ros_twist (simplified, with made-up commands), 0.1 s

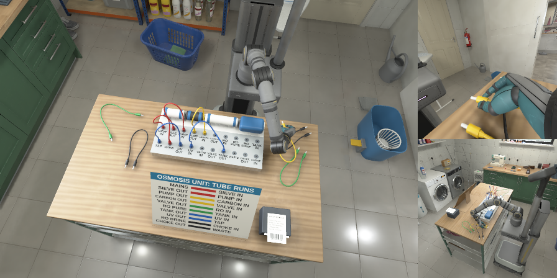R 358 206 39, -73 -25 -64, -32 95 -1, 1, tips 13 31 104, 14 52 105, 5 37 55. Base. Camera 1069 -107 1191, -45 -5 -89, -14 99 2

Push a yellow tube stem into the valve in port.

twist: {linear: {x: 0.044, y: 0.028, z: 0.183}, angular: {x: -0.07, y: 0.14, z: -0.46}}
gripper: {position: 0.000}
thumb: {thumb_x: 0.000, thumb_y: 0.000, thumb_z: 0.000}
index: {index_x: 0.000, index_y: 0.000, index_z: 0.000}
middle: {middle_x: 0.000, middle_y: 0.000, middle_z: 0.000}
cmd_vel: {linear: {x: 0.000, y: 0.000}, angular: {z: 0.00}}
